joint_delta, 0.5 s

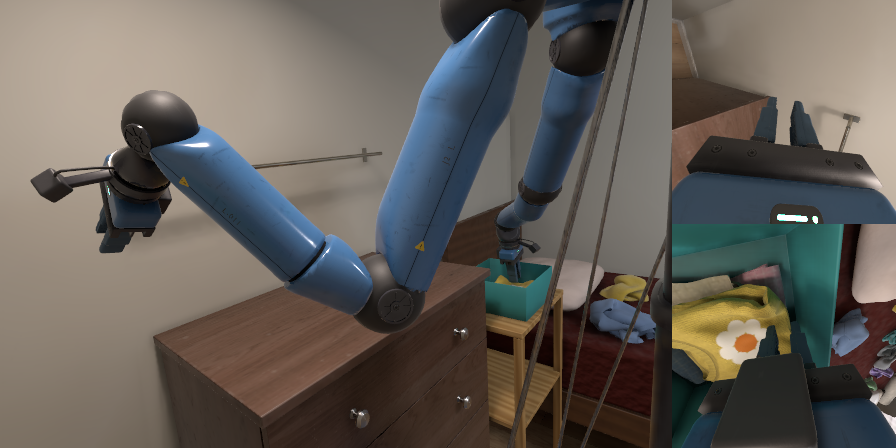R joints 53 31 39 -11 -60 -48, 381 -671 66, -2 -24 -97, 0 -97 24, 20. L joints 52 18 122 35 -94 -130, 494 542 478, 81 12 -58, 59 -15 79, 22. Torso joints 813. Base. Camera -110 684 558, 70 -69 -18, -71 -70 -10

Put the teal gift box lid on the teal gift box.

R496459614478460503500 B500500500
